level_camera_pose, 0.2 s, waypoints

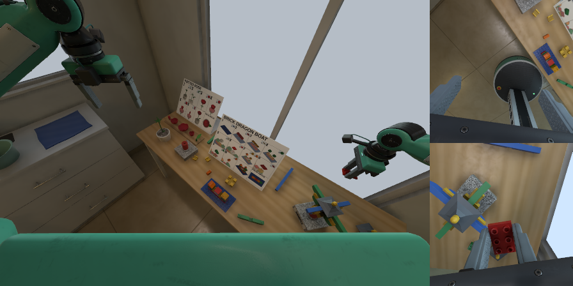R 533 513 276, 1 100 0, 42 0 91, 31. L -286 249 359, 0 100 0, 100 0 0, 110. Base. Camera 827, 0 77 64, 100 0 0
R633628319501600500542500591031 L428562340500600500600500500110 B500500500

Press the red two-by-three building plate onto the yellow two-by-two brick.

R618631322501600500540500592021
